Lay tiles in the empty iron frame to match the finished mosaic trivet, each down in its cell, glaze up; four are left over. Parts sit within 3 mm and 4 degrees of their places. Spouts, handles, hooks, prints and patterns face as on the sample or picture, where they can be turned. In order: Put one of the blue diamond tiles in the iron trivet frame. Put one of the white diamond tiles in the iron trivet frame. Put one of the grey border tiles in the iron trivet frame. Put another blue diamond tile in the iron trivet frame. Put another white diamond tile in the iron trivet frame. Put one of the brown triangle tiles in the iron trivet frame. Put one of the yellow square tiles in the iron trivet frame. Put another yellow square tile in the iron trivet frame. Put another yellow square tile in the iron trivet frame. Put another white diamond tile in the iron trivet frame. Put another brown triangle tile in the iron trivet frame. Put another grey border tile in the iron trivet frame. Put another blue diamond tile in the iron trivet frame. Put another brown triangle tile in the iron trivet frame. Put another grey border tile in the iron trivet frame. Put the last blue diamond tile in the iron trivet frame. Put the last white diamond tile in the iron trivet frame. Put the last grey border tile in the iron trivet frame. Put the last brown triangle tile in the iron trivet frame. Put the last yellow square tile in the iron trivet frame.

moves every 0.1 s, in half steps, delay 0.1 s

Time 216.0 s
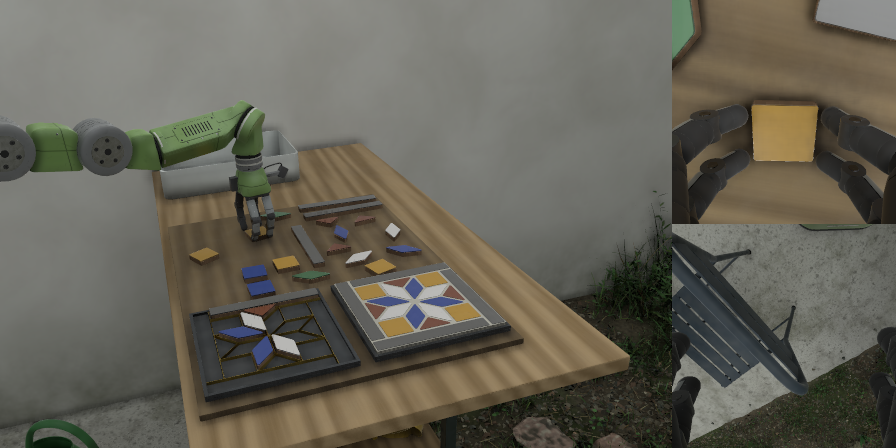C525 R381625360500600500534500594126t518426647i518574647m482574647r482426647e319589397 L447651582500600500548500412049t518532647i518468646m482467647r482532647e384585537

Lt500495498i500508498m500508498r500492498
Lm500508497
hold
Lt500496499i500507499m500508498r500492498
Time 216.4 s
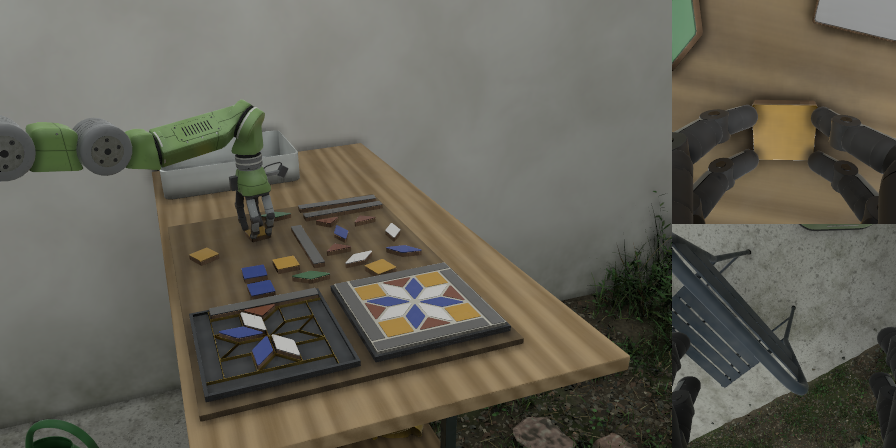C525 R381625360500600500534500594126t518426647i518574647m482574647r482426647e319589397 L447650582500600500548500412034t518525645i518475645m482474646r482525646e384584537

Lt500496500i500508499m500508499r500491499
Lt500496499i500509498m500509498r500489497
Lt500495499i500510498m500510498r500488497
L496490498t500494498i500511497m500512497r500486496
L496470498t500493498i500513496m500513496r500485496
L498456489t500492497i500514495m500514495r500484495
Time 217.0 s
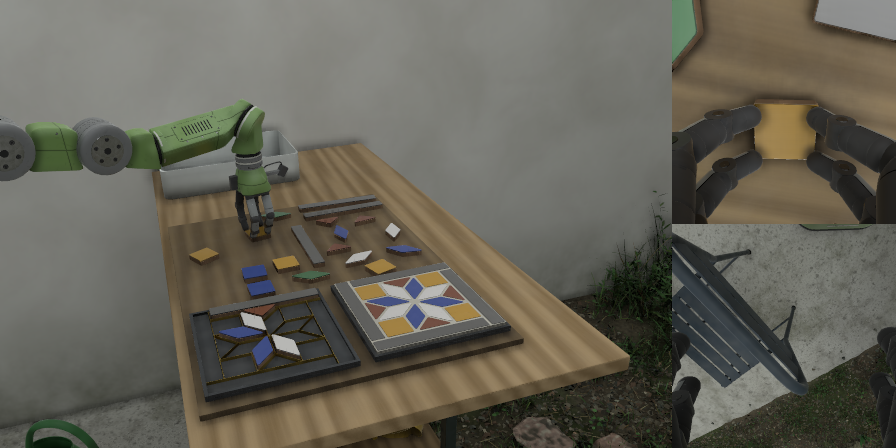C525 R381625360500600500534500594126t518426647i518574647m482574647r482426647e319589397 L447650582500600500548500412031t518523645i518476646m482476646r482525646e384584537

L498458473500502500500t500491497i500515495m500516495r500482495
L497470445500504500500t500490497i500517494m500517494r500481494
L497478415500504500500t500489497i500518494m500518494r500480494
L495488397500504500500t500488496i500519493m500520493r500478492
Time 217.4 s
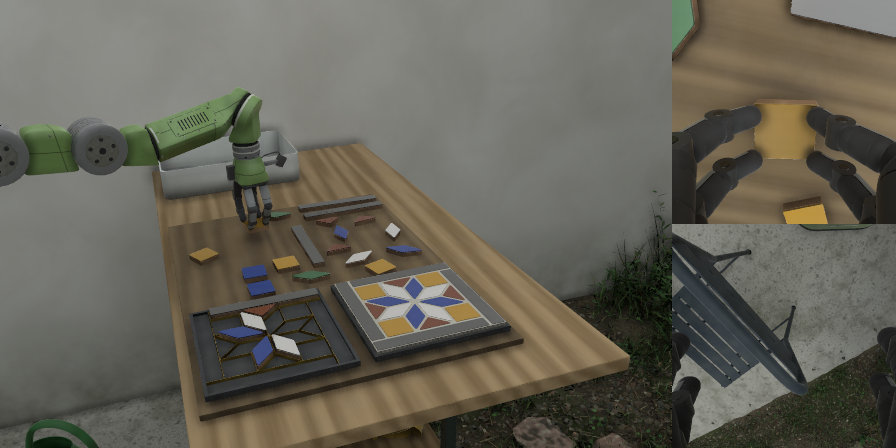C525 R381625360500600500534500594126t518426647i518574647m482574647r482426647e319589397 L447642574501600500546500411030t518523645i518476646m482476646r482525646e381585530

L495494393500506500500t500487496i500520493r500477492
L497498392498506501500t500486495i500522492m500522492r500476491
L497498392498506501500i500523491m500523491r500475490
L496498394t500485494i500524490m500525490r500473489
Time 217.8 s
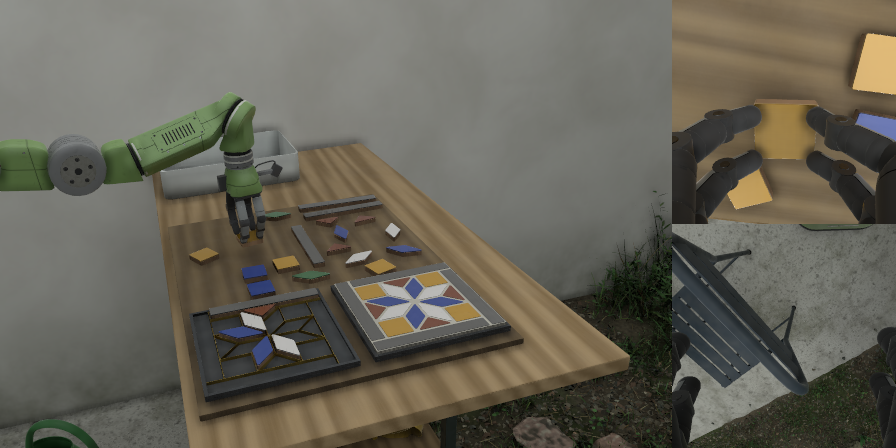C525 R381625360500600500534500594126t518426647i518574647m482574647r482426647e319589397 L447641554501600501543500410030t518523646i518476646m482476646r482525646e377589521

L496498394498504501500t500484494i500526490m500526490r500472489
L497500392498506501500t500483493i500527489m500527489r500471488
L497500392498506501500t500482493i500528488m500528488r500470487
L496498394498506501500t500481492i500529487m500529487r500468486
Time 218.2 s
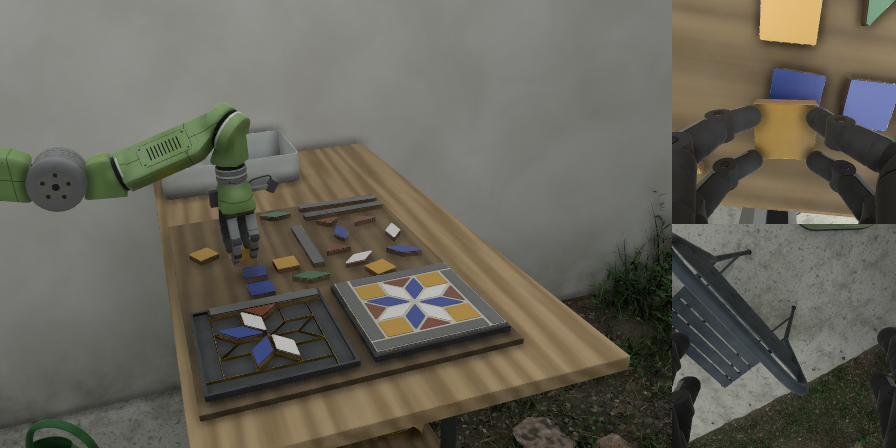C525 R381625360500600500534500594126t518426647i518574647m482574647r482426647e319589397 L446641532501600500540500408030t518523646i518476646m482476646r482525646e373592511

L496498394498506501500t500480492i500530487m500531487r500467486
L498500393
L496502394500504500500
L496504399500506500500
